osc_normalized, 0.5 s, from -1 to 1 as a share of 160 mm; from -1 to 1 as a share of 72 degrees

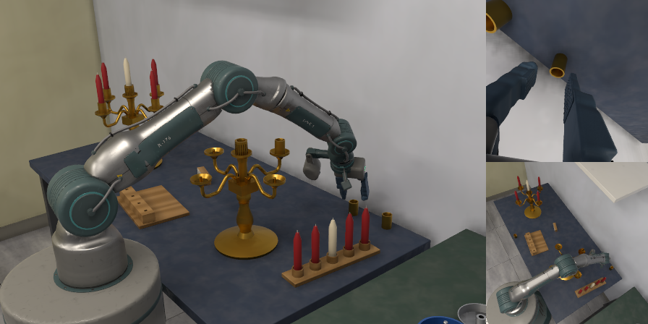R 811 -63 80, 41 24 -88, -51 86 0, 45. Base. Camera -385 -1073 841, 58 72 -39, 77 -64 -5

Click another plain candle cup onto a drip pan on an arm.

[0.143, 0.068, -0.263, 0.000, 0.000, 0.000, 0.00, 0.000, 0.000, 0.000]
